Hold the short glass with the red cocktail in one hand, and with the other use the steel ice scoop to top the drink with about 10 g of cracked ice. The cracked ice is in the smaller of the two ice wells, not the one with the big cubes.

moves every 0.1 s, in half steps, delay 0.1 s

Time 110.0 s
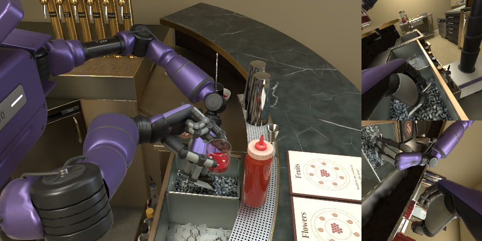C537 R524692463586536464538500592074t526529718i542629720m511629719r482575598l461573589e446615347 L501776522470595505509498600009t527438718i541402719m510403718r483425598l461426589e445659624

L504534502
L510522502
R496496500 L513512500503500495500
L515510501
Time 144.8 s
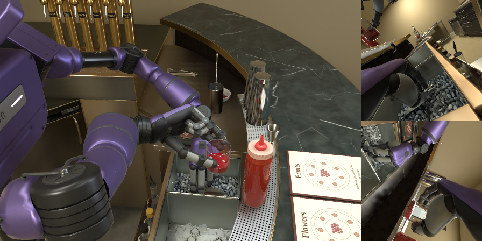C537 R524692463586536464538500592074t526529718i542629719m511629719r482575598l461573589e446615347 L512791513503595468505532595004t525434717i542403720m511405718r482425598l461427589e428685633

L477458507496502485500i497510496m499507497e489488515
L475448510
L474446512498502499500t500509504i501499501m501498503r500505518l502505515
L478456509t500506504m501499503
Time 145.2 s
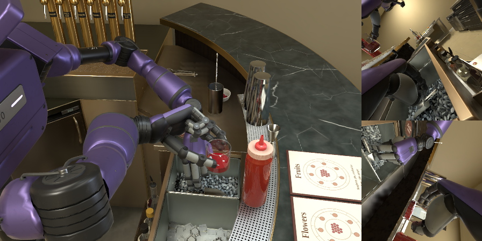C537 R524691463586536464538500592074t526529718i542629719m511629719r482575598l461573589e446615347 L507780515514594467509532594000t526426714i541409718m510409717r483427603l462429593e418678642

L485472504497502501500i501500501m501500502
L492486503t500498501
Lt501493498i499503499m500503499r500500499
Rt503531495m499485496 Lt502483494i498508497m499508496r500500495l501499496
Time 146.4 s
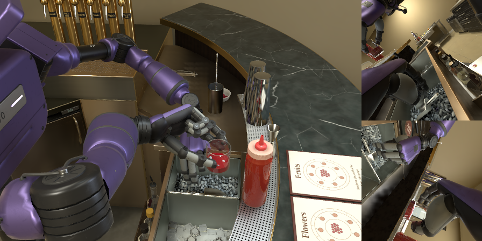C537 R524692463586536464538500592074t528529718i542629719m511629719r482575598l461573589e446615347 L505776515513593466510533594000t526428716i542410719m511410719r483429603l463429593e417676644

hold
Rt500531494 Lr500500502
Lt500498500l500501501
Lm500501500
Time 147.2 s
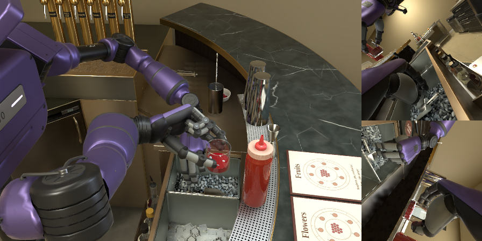C537 R524691463586536464538500592074t527529718i542629719m511629719r482575598l461573589e446615347 L505776515513593466510533594000t526428717i542410719m511410719r483428606l462430596e417676644

hold
hold
hold
hold
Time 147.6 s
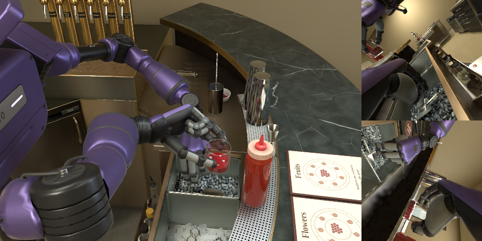C537 R524691463586536464538500592074t527529718i542629719m511629719r482575598l461573589e446615347 L505776515513593466510533594000t526428717i542410719m511410719r483428606l462430596e417676644

hold
hold
L500500500502500501500t500501500i499499500m500498500r499500501l500500501
L503502499503502504500t500508500i501490501m501491500r499501503l500501503
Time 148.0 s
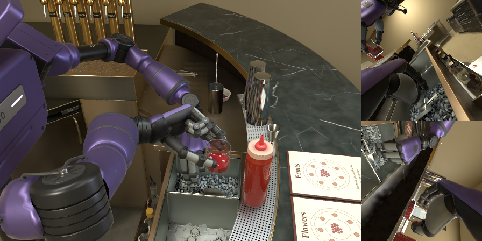C537 R524691463586536464538500592074t527529718i542629719m511629719r482575598l461573589e446615347 L505776515513593466510533594000t526428717i542410719m511410719r483428606l462430596e417676644

L507506499503504508500t500516501i502480503m500490499r500501503
L510510498504504511500t500516501i500484501m500483501r500500504l500500503
L514516498506504512500i499491499m500488501r500500504l501500503
L518516495507504512500r500500504l501500503
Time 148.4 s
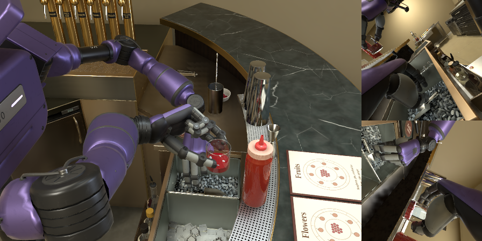C537 R524692463586536464538500592074t527529718i542629719m511629719r482575598l461573589e446615347 L507779515505595468510531594028t526445718i542391720m511392719r483428611l462431600e423679639

L520516496508506515500r500500503l501500503
L518516495508506515500r500501503l501501502
L515518496509504513500l501501502
L513520495508504511500
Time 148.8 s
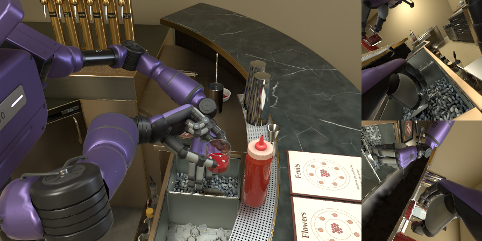C537 R524692463586536464538500592074t527529718i542629719m511629719r482575598l461573589e446615347 L511783515492596472511529595030t526446718i542390720m511390719r483429615l463432604e432682630

R496496500 L507520494508502506500
L502524492505500503500
L499526493504500500500e529516463
L494528495e522516468
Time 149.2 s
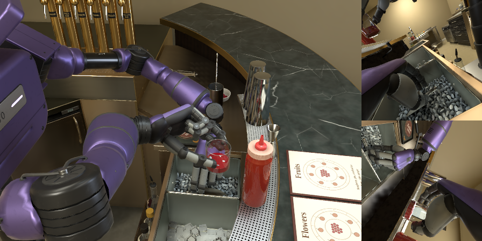C537 R524691463586536464538500592074t527529718i542629719m511629719r482575598l461573589e446615347 L512788514487596475512526596030t526446718i542390720m511390719r483430615l463432604e436684625

L494524495
L494520495
L495514496
L496510498
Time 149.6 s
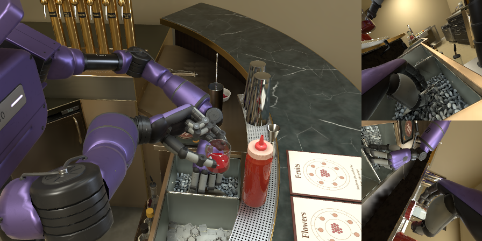C537 R524691463586536464538500592074t527529718i542629719m511629719r482575598l461573589e446615347 L511794512487596476512525596030t526446718i542390720m511390719r483430615l463432604e438686623

hold
hold
hold
hold
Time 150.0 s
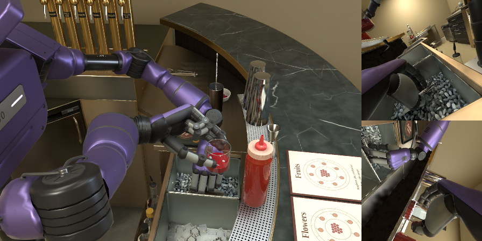C537 R524691463586536464538500592074t527529718i542629719m511629719r482575598l461573589e446615347 L511794512488596476512525596030t526446718i542390720m511390719r483430615l463432604e437686623

L498498499
L500498500
hold
hold
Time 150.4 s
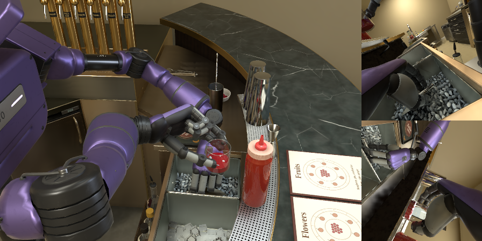C537 R524691463586536464538500592074t527529718i542629719m511629719r482575598l461573589e446615347 L511794512488596476512525596030t526446718i542390720m511390719r483430615l463432604e437686623

hold
hold
Rt500531495
hold
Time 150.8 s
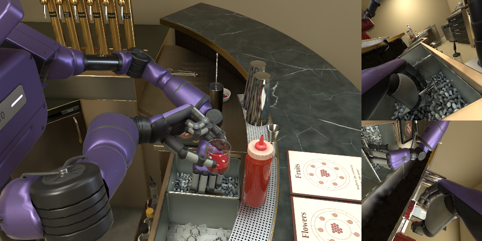C537 R524691463586536464538500592074t527529718i542629719m511629719r482575598l461573589e446615347 L511794512488596476512525596030t526446718i542390720m511390719r483430615l463432604e437686623

Lt500498500i500502500m500501500
Lt500494500i500506500m500505500
Lm500505500
Lt500495500i500506500m500506500
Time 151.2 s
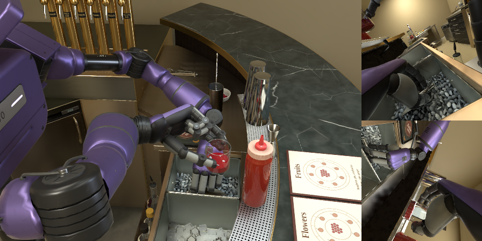C537 R524691463586536464538500592074t526529718i542629719m511629719r482575598l461573589e446615347 L511794512488596476512525596021t526441718i542395720m511394719r483430615l463432604e437686623

Lt500495500i500506500m500505500
Lt500495500i500506500m500506500
Lt500500499i500502500m500506500
Lt500498499i499503499m500501499
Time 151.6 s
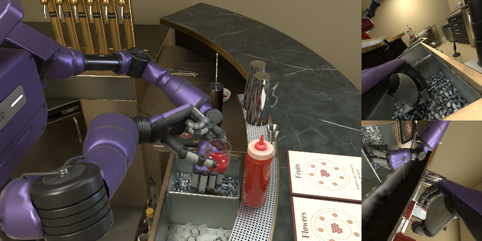C537 R524691463586536464538500592074t526529718i542629719m511629719r482575598l461573589e446615347 L511794512488596476512525596013t526439718i542400720m511400720r483430615l463432604e437686623

Lt501486496i498508497m500505497r500500498l500499498
Lt502475493i498512496m499509495r500500495l501500495
Lt503469490i497516495m499513494r500500495l501499495
Lr500500495l501499496
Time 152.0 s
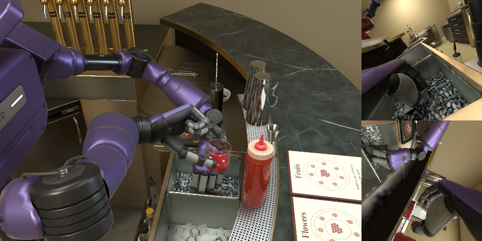C537 R524691463586536464538500592074t526529718i542629719m511629719r482575598l461573589e446615347 L511794512488596476512525596010t526437718i542401720m511401719r483430611l463431600e437686623

Lr500499495l501499496
Lm499513494r500499495l501499496
Lt503470490r499499495l500499496
Lr499499495l500499496
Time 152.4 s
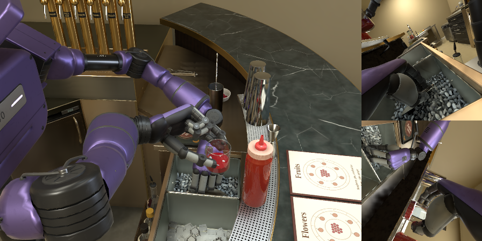C537 R524691463586536464538500592074t526529718i542629719m511629719r482575598l461573589e446615347 L511794512488596476512525596010t526437718i542401720m511401719r483429605l463430595e437686623

hold
Li497516494r500499496l500499496
L496496500499500497500
L493496501r500498497l500498498
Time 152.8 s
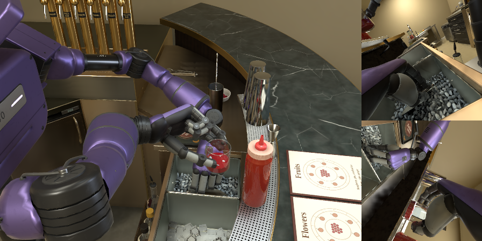C537 R524691463586536464538500592074t526529718i542629719m511629719r482575598l461573589e446615347 L511794512488596476512525596010t526437718i542401720m511401719r483428600l462428591e437686623

L490494502500500496500
L488492501498500495500r499497499
L488492503499500493500
L488492503498500490500
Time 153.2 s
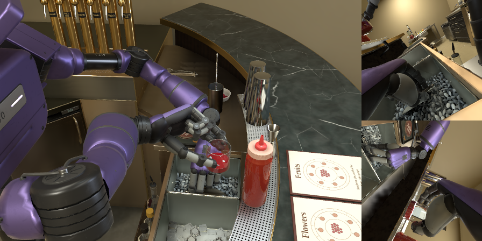C537 R524691463586536464538500592074t526529718i542629719m511629719r482575598l461573589e446615347 L510793512492597476512525596010t526437718i542402720m511401719r482425598l462427589e435685626

L487492505498500490500
L486490507497500488500
L486484507499500484500
L485474508501500483500e490486515
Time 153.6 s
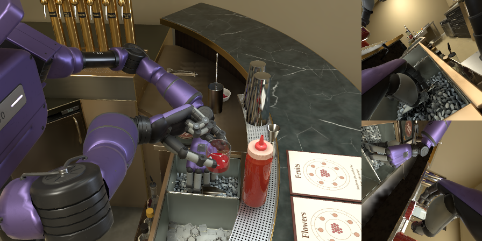C537 R524692463586536464538500592074t526529718i542629719m511629719r482575598l461573589e446615347 L508792513501597476514524596010t526437718i542402720m511401719r482425598l461427589e429683632

L483460507501498483500e489478519
L485450508502498486500e490476517
L485444508502496490500e491478514
L488448507503496493500e496480509
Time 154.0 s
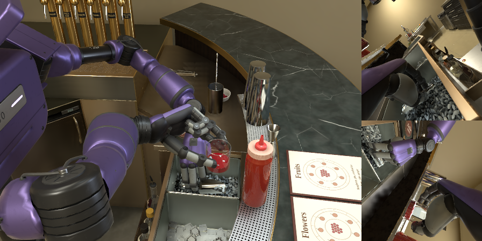C537 R524691463586536464538500592074t526529718i542629719m511629719r482575598l461573589e446615347 L507784515512597478515520597010t526437718i542402720m511401719r482425598l461427589e425677638

L490462506502498496500e504490500
L494474504
L496490503499500502500
hold
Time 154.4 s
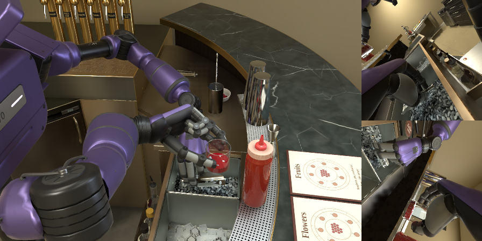C537 R524692463586536464538500592074t526529718i542629719m511629719r482575598l461573589e446615347 L505777516516597481513518598010t526437718i542402720m511401719r482425598l461427589e421671642

L498498499
hold
hold
hold
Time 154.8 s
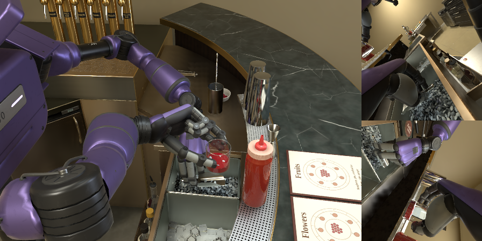C537 R524691463586536464538500592074t526529718i542629719m511629719r482575598l461573589e446615347 L505777516515597480513518598010t526437718i542402720m511401719r482425598l461427589e421672642

hold
hold
hold
L497496501501502498500
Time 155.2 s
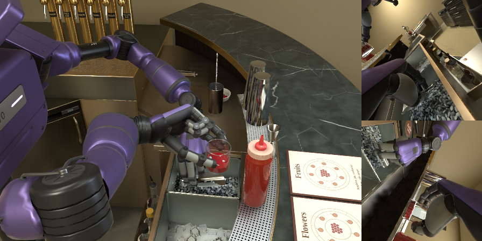C537 R524691463586536464538500592074t526529718i542629719m511629719r482575598l461573589e446615347 L505777516515597480513518598010t526437718i542402720m511401719r482425598l461427589e421672642

L496494503501506498500
L496492505503512499500
L495492506505518498500
L492490507507522499500
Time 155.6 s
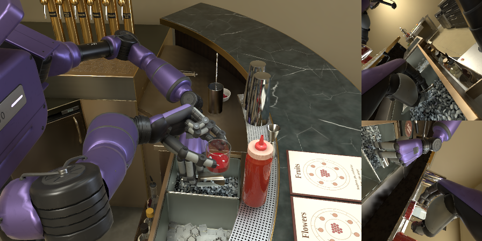C537 R524691463586536464538500592074t526529718i542629719m511629719r482575598l461573589e446615347 L505776517515597481521516596010t526437718i542402720m511401719r482425598l461427589e423672641

L491488509509524500500
L491486509511526501500
L491488509512526499500
L494488508510524498500e547500462
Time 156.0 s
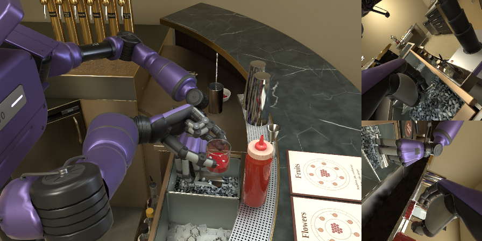C537 R524691463586536464538500592074t526529718i542629719m511629719r482575598l461573589e446615347 L503774519512598483537511592010t526437718i542402720m511401719r482425598l461427589e426672639

L493490505509520500500
L496492505506514501500
L496494505504508502500
hold
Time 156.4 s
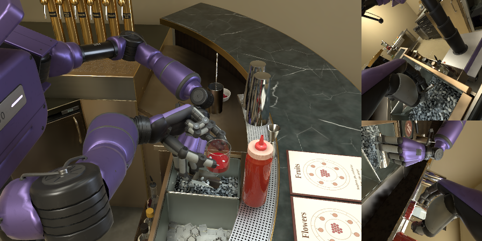C537 R524692463586536464538500592074t526529718i542629719m511629719r482575598l461573589e446615347 L502772520511598486550507586010t526437718i542402720m511401719r482425598l461427589e431670635

hold
hold
R496498500 L498494499503498499500
R492498503 L500486500503494499500
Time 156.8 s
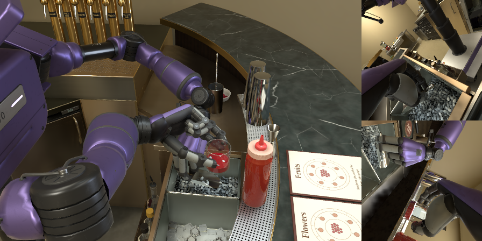C537 R524691463586536464538500592074t526529718i542629719m511629719r482575598l461573589e446615347 L502772520511599487550506587010t526437718i542402720m511401719r482425598l461427589e431670635

R486498502500498500500 L504476502500488500500
R480496504 L505468503498484499500
R477496507500498500500 L508458502498478499500
R474498508500496500500 L510448502498472499500
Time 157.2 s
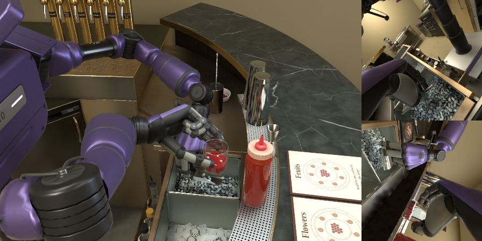C537 R521692463587536465537500593074t526529718i542629719m511629719r482575598l461573589e446615346 L504767520512599488541506591010t526437718i542402720m511401719r482425598l461427589e429668637

R469500510 L514438502497468501500e497478507
R464500510498496499500 L516434503497466501500
R464498511498496499500 L514432502497466501500
R464500511500496500500 L513436504498468499500
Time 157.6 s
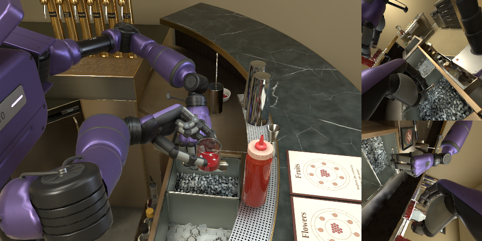C537 R514692466588536469533500594074t526529718i542629719m511629719r482575598l461573589e446614347 L508753521513599492514506599010t526437718i542402720m511401719r482425598l461427589e423661643

R464500510500496500500 L515434501498468499500
R463500509500496500500 L516432499498466499500
R463500509498496499500 L516426494498464499500e504476500
R464500511498496499500 L514424489498464499500e515472492
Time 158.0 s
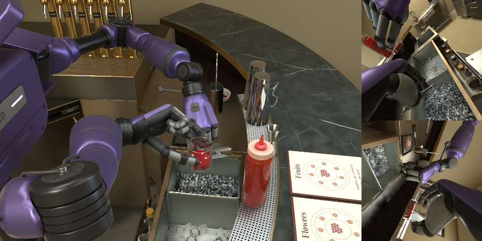C537 R508692468589536472530499595074t526529718i542629719m511629719r482575598l461573589e446614347 L512741521514599495490506599010t526437718i542402720m511401719r482425598l461427589e420657646

R464498511500496500500 L514418480501466498500
R465498512499496502500e503516499 L512416470501466498500
R466502515e505518498 L512414461501468498500
R471502519500498500500e505512504 L510414456501470498500
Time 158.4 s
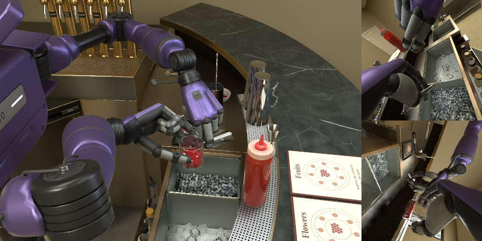C537 R500693470590536475527500596074t526529718i542629719m511629719r482575598l461573589e446615349 L516722516514599499460506592010t526437718i542402720m511401719r482425598l461427589e421648645

R475500524500498500500e504510511 L511410450503468499500
R479500525 L511406445503466499500
R482502529 L511402443504466497500
R483502536500498500500 L511402445504466497500
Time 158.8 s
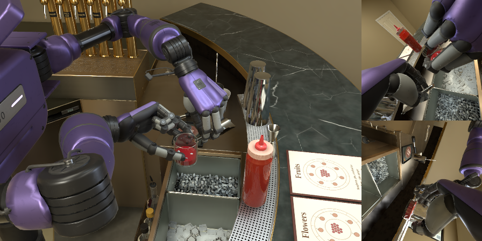C537 R496694476590536476526500597074t526529718i542629719m511629719r482575598l461573589e447616355 L519703505512599504437505578010t526437718i542402720m511401719r482425598l461427589e431641638

R486500538 L507410448503468499500
R488502539e506522520 L504420449503470499500e574456424
R489502537e512546512 L499432446504468500500e570456418
R486502538e513568504 L493442446504466500500e572460415
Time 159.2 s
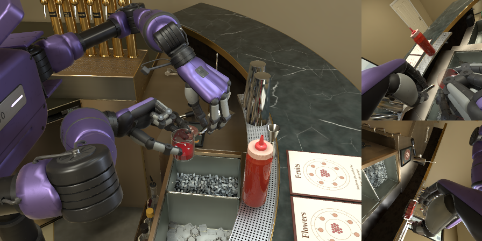C537 R494695484590536476526500597074t526529718i542629719m511629719r482575598l461573589e449619363 L521686495510599507419504559010t526437718i542402720m511401719r482425598l461427589e444632625

R489502537e513574502 L483456443502466501500e565464414
R488502539e509558509 L476470444502466501500e561470414
R488502539e504534515 L468484447502466501500e558472410
R488500539e502520519 L463490447501468503500e554476410
